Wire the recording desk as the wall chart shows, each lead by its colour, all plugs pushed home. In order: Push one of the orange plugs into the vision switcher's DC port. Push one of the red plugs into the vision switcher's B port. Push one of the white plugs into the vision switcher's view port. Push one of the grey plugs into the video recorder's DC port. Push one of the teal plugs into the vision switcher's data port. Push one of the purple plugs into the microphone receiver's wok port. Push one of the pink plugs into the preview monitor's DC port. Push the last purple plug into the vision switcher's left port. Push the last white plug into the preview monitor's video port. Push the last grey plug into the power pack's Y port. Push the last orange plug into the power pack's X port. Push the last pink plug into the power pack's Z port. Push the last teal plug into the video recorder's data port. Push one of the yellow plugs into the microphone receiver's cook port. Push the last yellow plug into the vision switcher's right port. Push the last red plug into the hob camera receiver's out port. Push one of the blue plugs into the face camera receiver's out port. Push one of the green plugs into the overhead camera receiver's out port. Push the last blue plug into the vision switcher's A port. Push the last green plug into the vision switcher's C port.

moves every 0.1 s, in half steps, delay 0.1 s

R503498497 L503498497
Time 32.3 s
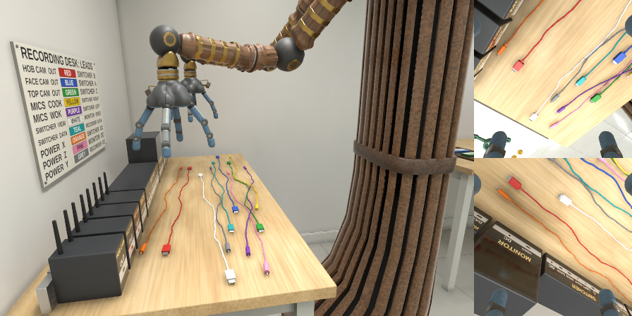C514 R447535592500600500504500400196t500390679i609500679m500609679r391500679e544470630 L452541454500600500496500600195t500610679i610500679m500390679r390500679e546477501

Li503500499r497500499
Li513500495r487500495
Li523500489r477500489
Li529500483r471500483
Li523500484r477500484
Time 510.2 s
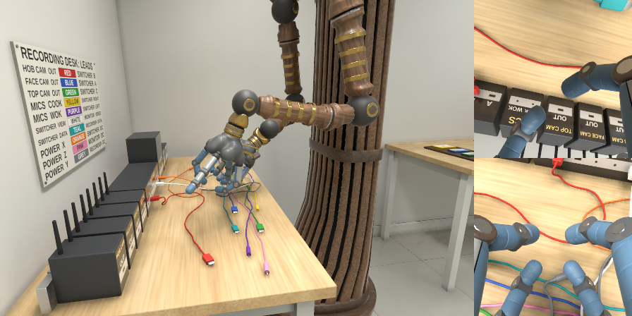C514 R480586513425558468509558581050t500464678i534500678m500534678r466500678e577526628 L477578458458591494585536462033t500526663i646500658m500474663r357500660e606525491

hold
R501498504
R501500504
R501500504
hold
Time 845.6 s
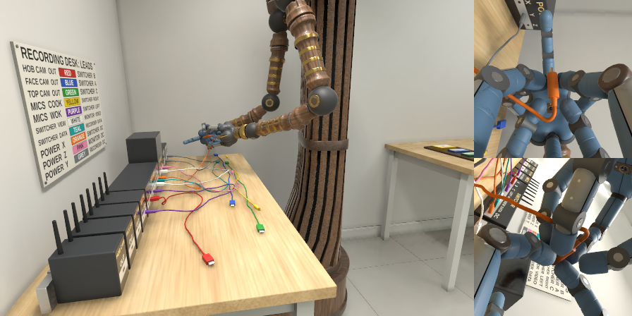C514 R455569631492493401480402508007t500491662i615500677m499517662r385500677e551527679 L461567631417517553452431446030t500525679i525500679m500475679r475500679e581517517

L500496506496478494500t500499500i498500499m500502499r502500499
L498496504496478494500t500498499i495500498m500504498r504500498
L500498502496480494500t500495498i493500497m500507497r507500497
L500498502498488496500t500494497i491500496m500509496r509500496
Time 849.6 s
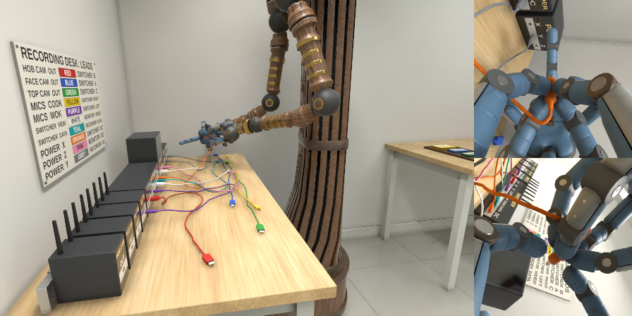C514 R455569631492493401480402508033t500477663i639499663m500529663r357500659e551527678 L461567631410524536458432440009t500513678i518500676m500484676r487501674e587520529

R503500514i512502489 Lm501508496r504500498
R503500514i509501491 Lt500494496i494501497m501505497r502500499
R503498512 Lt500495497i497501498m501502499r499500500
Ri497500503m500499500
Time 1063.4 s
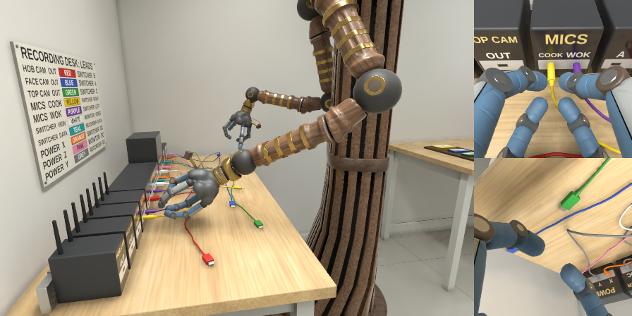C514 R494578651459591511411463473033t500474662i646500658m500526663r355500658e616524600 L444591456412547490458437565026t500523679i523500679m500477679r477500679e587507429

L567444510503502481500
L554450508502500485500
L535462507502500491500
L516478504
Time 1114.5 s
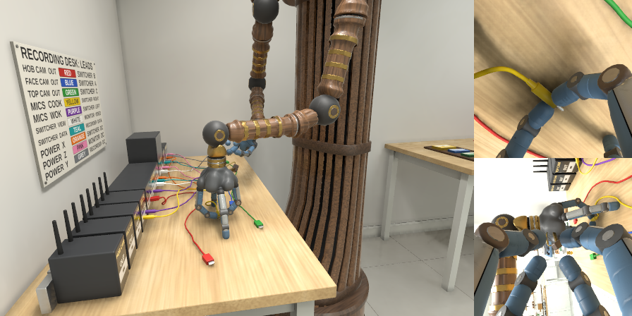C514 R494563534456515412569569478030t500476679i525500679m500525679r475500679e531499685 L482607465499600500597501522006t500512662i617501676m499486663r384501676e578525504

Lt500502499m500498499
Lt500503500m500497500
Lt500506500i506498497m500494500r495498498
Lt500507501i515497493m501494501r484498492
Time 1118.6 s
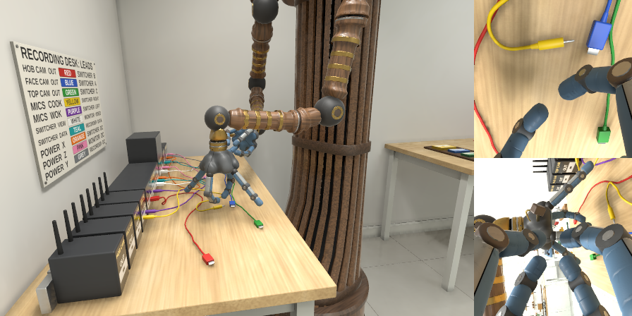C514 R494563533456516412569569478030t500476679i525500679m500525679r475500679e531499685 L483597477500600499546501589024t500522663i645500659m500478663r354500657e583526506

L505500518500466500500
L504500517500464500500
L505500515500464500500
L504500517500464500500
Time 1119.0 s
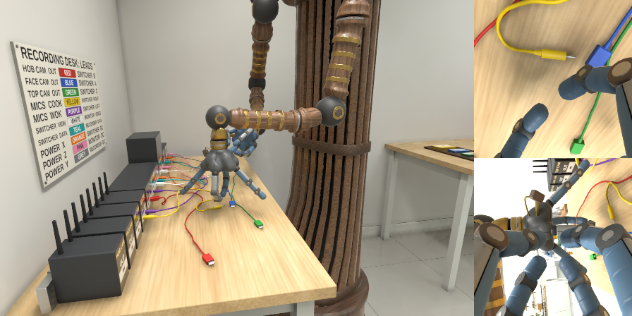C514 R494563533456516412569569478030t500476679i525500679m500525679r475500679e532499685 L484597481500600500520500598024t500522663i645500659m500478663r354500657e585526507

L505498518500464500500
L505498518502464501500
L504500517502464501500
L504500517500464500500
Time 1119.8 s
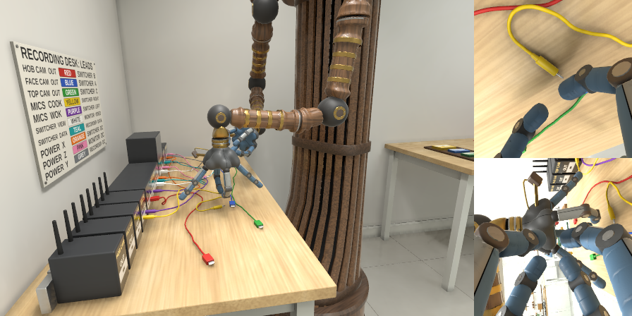C514 R494563533456516412569569478030t500476679i525500679m500525679r475500679e532499685 L485597488500600500464500593024t500522663i645500659m500478663r354500657e587527508

L504498512502474501500
L502498508502482501500
L502500504500490500500
hold
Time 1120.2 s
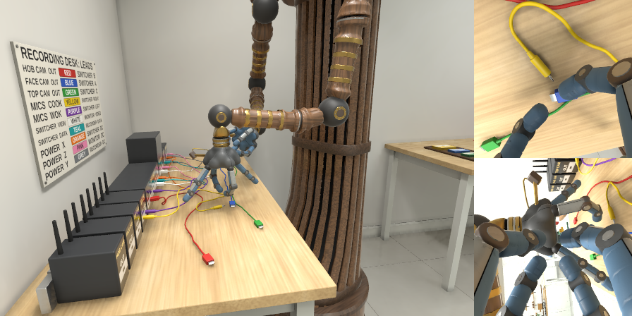C514 R494563533456516412569569478030t500476679i525500679m500525679r475500679e532499685 L485597491500600500445500583024t500522663i645500659m500478663r354500657e588527508

hold
hold
L499512494500502500500
L494528491500504500500
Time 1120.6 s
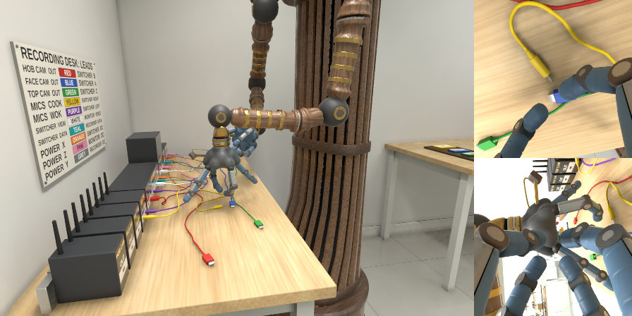C514 R494563533456516412569569478030t500476679i525500679m500525679r475500679e532499685 L485597491500600500444500583024t500522663i645500659m500478663r354500657e588527508

L490538489501506503500
L489542491501506503500
L494536494
L499526497
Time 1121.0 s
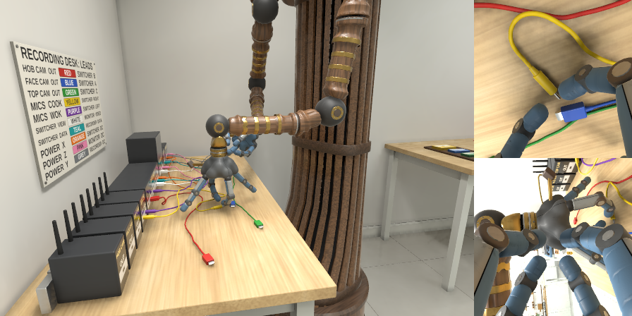C514 R494563533456516412569569478030t500476679i525500679m500525679r475500679e532499685 L482606489500600500448500585024t500522663i645500659m500478663r354500657e585526508

L503520499
L503516499
L503508499
hold
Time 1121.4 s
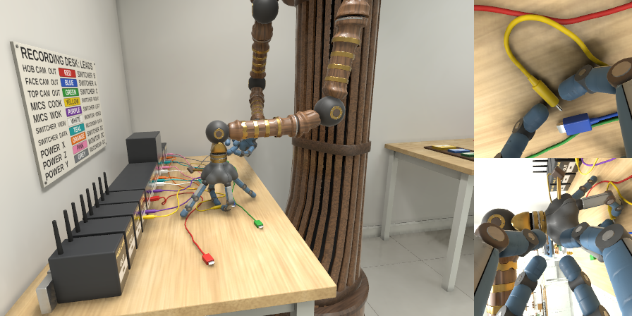C514 R494563533456516412569569478030t500476679i525500679m500525679r475500679e532499685 L482610489500600500448500585024t500522663i645500659m500479663r354500657e584526508

Lt500497500m500502500
Lt500495500m500505500
hold
Lt500496500m500504500
Lt500496501m500504501
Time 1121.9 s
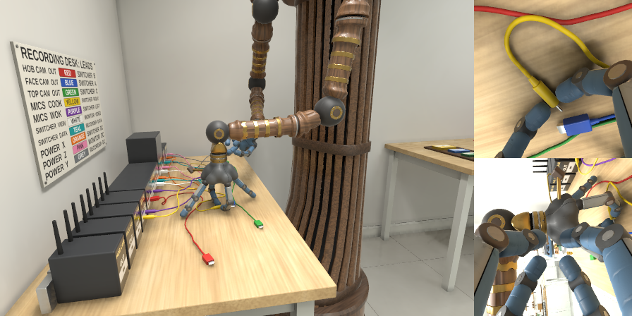C514 R494563533456516412569569478030t500476679i525500679m500525679r475500679e532499685 L482610489500600500448500585014t500517662i645500659m500483662r354500657e584526508

Lt500496501m500504501
Lt500496501m500504501
Lt500500499i501500499m500501499r501500501
Lt500498497i498500501m500504496r504500503
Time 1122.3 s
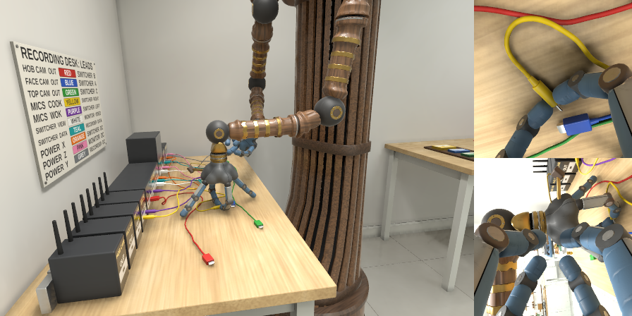C514 R494563533456516412569569478030t500476679i525500679m500525679r475500679e532499685 L482610489499600500448500585008t500513663i645500659m500486663r354500657e584526508

Li493500506m500505495r509500507
Lt500496498i491500507r508500506
Li492500506m500505497r508500506
Lt500497498i492500506r508500506
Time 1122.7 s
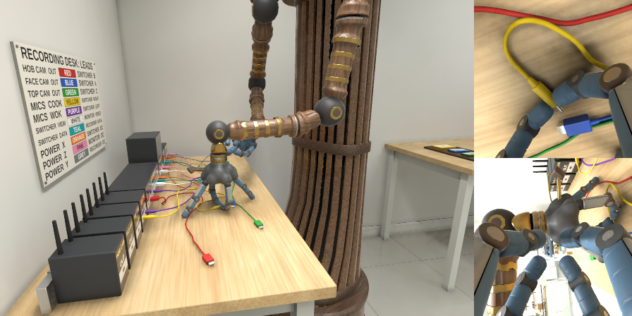C514 R494563533456516412569569478030t500476679i525500679m500525679r475500679e532499685 L482610489499600500448500585007t500513662i639500664m500487661r360500662e584526508

hold
Li492500506r508500506
hold
L503502499
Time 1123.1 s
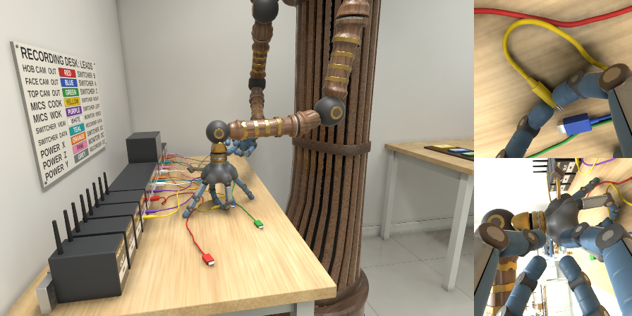C514 R494563533456516412569569478030t500476679i525500679m500525679r475500679e532499685 L482610489499600500448500585007t500513662i636500666m499487662r362500664e584526508

L503498499
L504490500r508500506
L504484500r508500505
L503480499r508500505
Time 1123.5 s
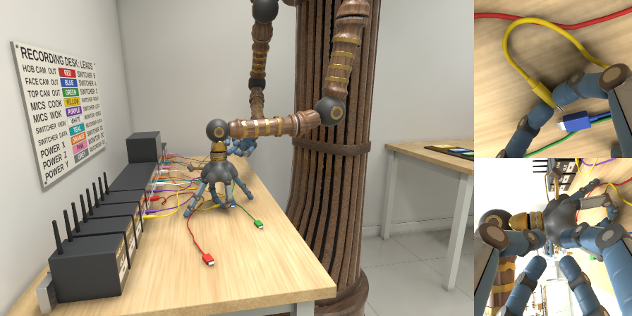C514 R494563533456516412569569478030t500476679i525500679m500525679r475500679e532499685 L482608489499600500448500585007t500513662i631500670m499487662r368500669e584526508

L503474499r508500505
L503468499r508500505
L503466499
L501468498
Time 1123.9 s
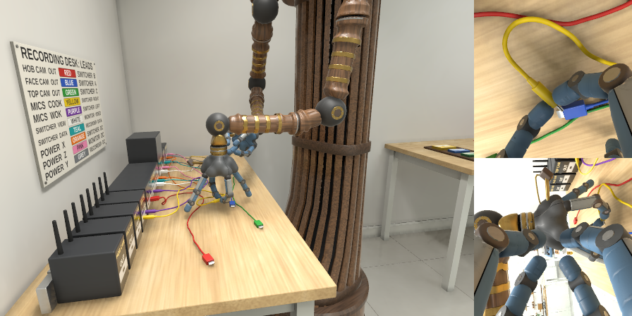C514 R494563533456516412569569478030t500476679i525500679m500525679r475500679e532499685 L482603489499600500448500585007t500513662i629500671m499487662r378500675e585527508

L501480498
hold
L502498501
hold
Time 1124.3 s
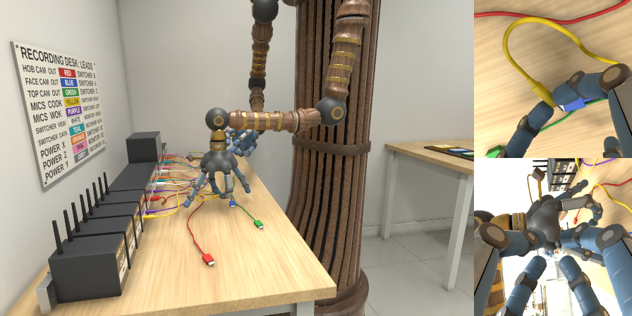C514 R494563533456516412569569478030t500476679i525500679m500525679r475500679e532499685 L482599489499600500448500585007t500513662i629500671m499487662r380500676e585526508

hold
hold
L504496498500510500500t500495496m501508495r499500499
L502492497499520497500t500494496
L503488495499528497500m500508494r500500499
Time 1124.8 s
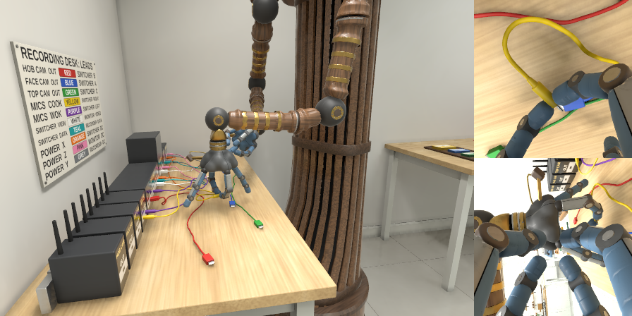C514 R494563533456516412569569478030t500476679i525500679m500525679r475500679e532499685 L482599489500600500450500587007t500513662i629500671m500487662r380500676e585526508

L502486494500534500500r502500501
L503486495500536500500m500509494r504500501
L503486495500536500500r504500502
L503486495500536500500
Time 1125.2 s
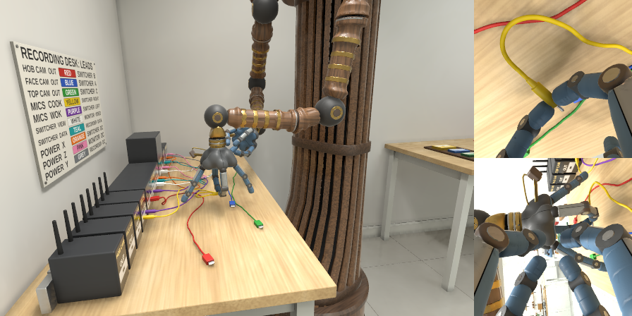C514 R494563533456516412569569478030t500476679i525500679m500525679r475500679e532499685 L482596488501600500476501597006t500513662i629500671m499487661r382500676e584526508

L503488495500536500500
L500488496500536500500
L500488496500536500500
L502488494499536502500
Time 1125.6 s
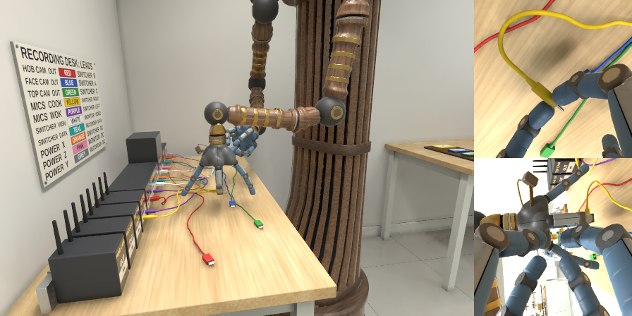C514 R494563533456516412569569478030t500476679i525500679m500525679r475500679e532499685 L482594487500600499500500600006t500513662i629500671m499487661r384500677e584526507

L503488495497536501500
L503490495498536499500
L503490495498536499500m501508495r501500500
L503490495499536502500
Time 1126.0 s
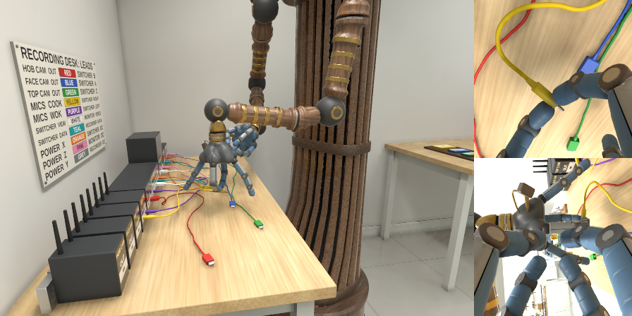C514 R494563533456516412569569478030t500476679i525500679m500525679r475500679e532499685 L482591486500600498531502595006t500513662i629500671m499487661r384500677e584526507

L502490497499536502500
L502490497497536501500
L503492495496536502500
L503492495498536503500
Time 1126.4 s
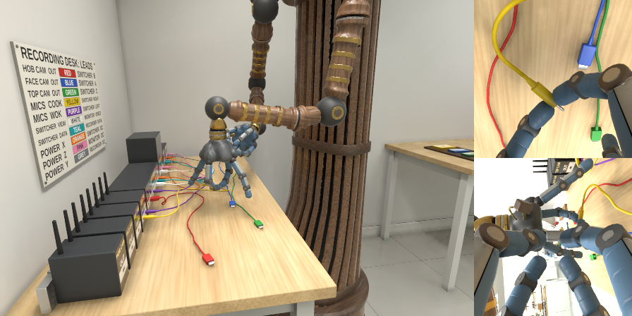C514 R494563533456516412569569478030t500476679i525500679m500525679r475500679e532499685 L482589485499600497554503584006t500513662i629500671m499487661r385500677e585526507

L502492494498536503500
L502492494496536502500
L503492495496534502500
L503494495497534505500
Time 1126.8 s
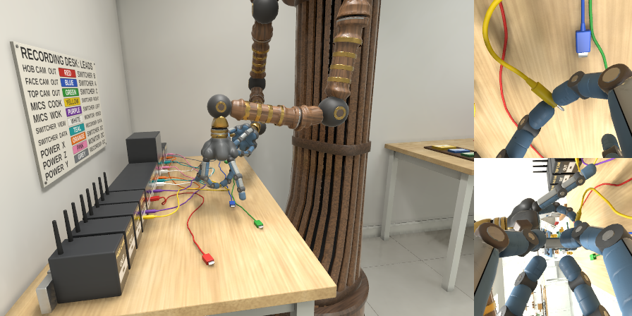C514 R494563533456516412569569478030t500476679i525500679m500525679r475500679e532499685 L482588484496600496575506566006t500513662i629500671m499487661r385500677e587527507

L503494495497536505500
L505494496497536505500
L505494496497536508500
L503494495497536508500
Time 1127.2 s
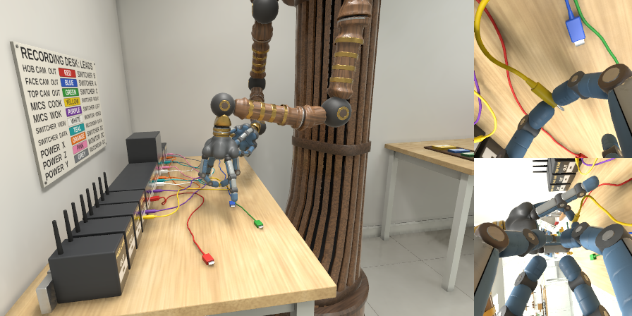C514 R494563533456516412569569478030t500476679i525500679m500525679r475500679e532499685 L482587483491599495590510543006t500513662i629500671m499487661r385500677e590527507

L503494495497534508500
L503496495499534509500
L504498493499536509500
L504498493500536512500
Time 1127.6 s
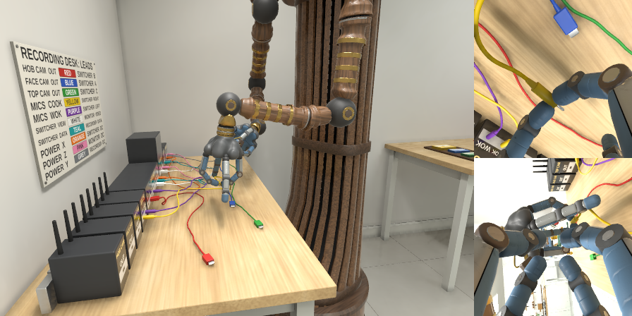C514 R494563533456516412569569478030t500476679i525500679m500525679r475500679e531499685 L482586482484599497597516517006t500513662i629500671m499487661r385500677e595527507

L504498493500534512500
L504496493500534512500e520500491
L503496495501534513500
L503498495503536514500
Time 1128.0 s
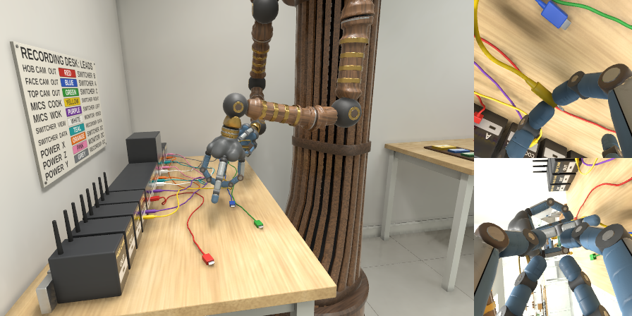C514 R494563533456516412569569478030t500476679i525500679m500525679r475500679e531499685 L482585481475597503596525488006t500513662i629500671m499487661r385500677e600528506

L504498493503534514500
L505492496506530516500
L506488502510526521500
L506482506514520526500
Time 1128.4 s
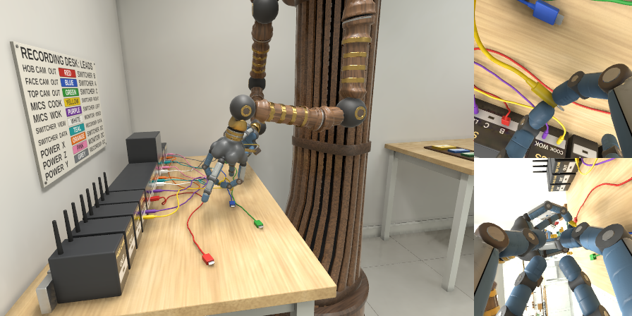C514 R494563533456516412569569478030t500476679i525500679m500525679r475500679e531499685 L482585481468594512588534468006t500513662i629500671m499487661r385500677e603528506

L505476510518516528500
L507476512518514528500
L507478512519514529500
L506480513522514529500
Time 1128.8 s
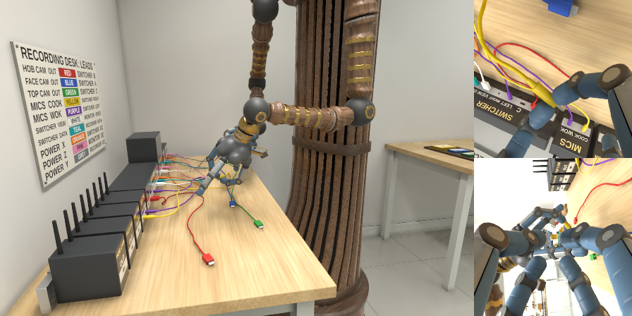C514 R494563533456516412569569478030t500476679i525500679m500525679r475500679e531499685 L483579484451582529573557461006t500513662i629500671m499488661r385500677e613527506

L504480512522514529500t500494495m502507496
L504482512523514527500
L506484513523514527500
L504486512524514525500
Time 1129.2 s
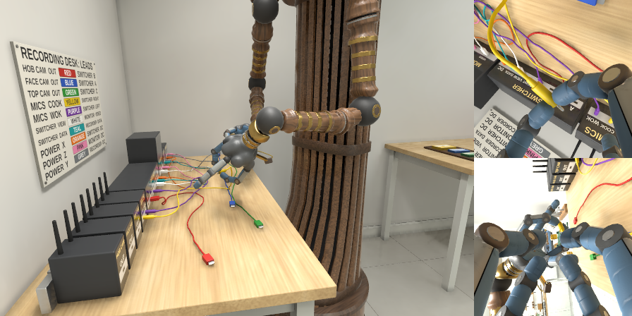C514 R494563533456516412569569478030t500476679i525500679m500525679r475500679e531499685 L483575487441567545557574465006t500513662i629500671m500487662r385500677e615527506

L505488515524514525500
L503488514527514525500
L504490512528514523500
L503492514526514522500t500493495m500508495
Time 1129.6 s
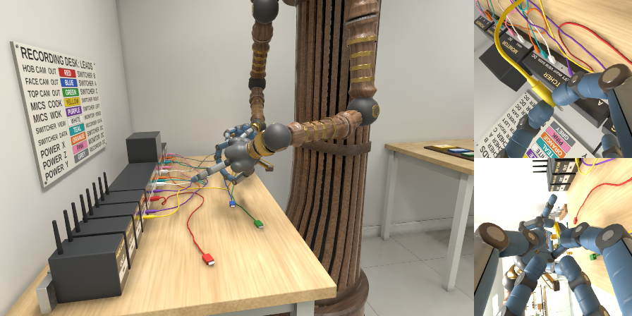C514 R494563533456516412569569478030t500476679i525500679m500525679r475500679e532499685 L483572490436545562539589475006t500513662i629500671m500487662r385500677e613527506

R504500498 L502494516526514522500
R504502483 L503496514527514520500
R502502468 L505496515529514518500
R502504461 L502498516530514520500
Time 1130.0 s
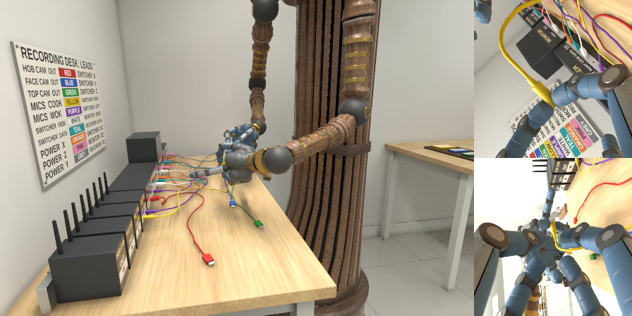C514 R494563532456516412569569478030t500476679i525500679m500525679r475500679e532500684 L483570494438521575521597491005t500512662i629500671m500487662r385500677e605528504

R503506459 L502500516530512517500
R503506459 L501500513523510512500
R503504462 L502500508516508508500
R503504462 L503500507
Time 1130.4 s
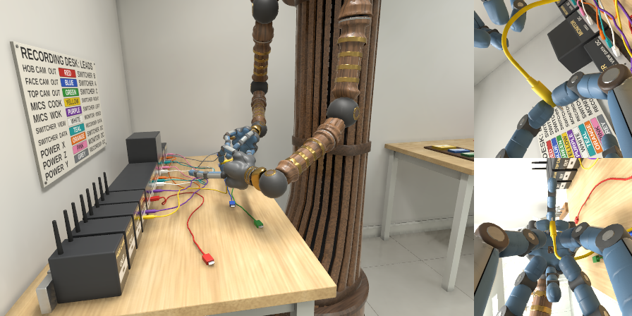C514 R494564523456515412569569478030t500476679i525500679m500525679r475500679e535506677 L483569497443497582509599510005t500512662i629500671m500487662r385500677e594527502

R503506462
R503506462502502501500
R502504463
R502502478500500500500m500500499
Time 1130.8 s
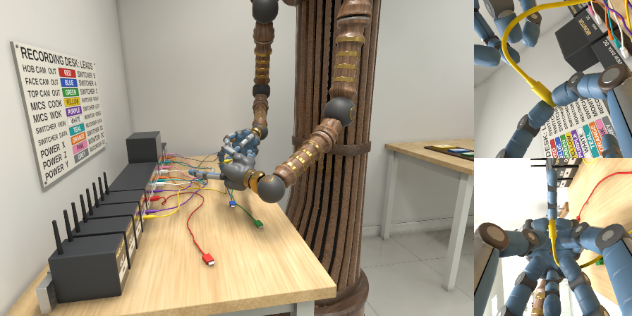C514 R494566514455515412569569477030t500476679i525500679m500525679r475500679e538511670 L483569498445493583508599513005t500512662i629500671m500487662r385500677e591527502

hold
hold
L502498501
R502498501
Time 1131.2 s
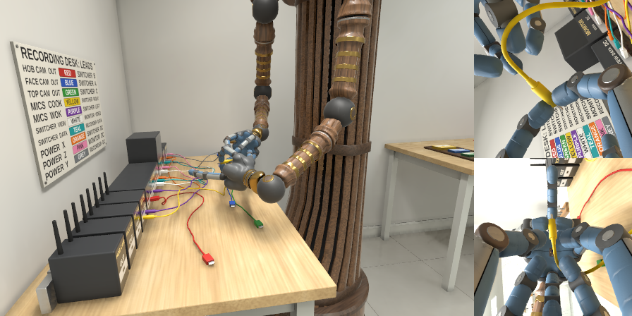C514 R494566511455515412569569477029t500476679i525500679m500524678r475500679e538512667 L483569498445493583508599513005t500512662i629500671m500487662r385500677e591527502

hold
Rm500501501
hold
hold
hold
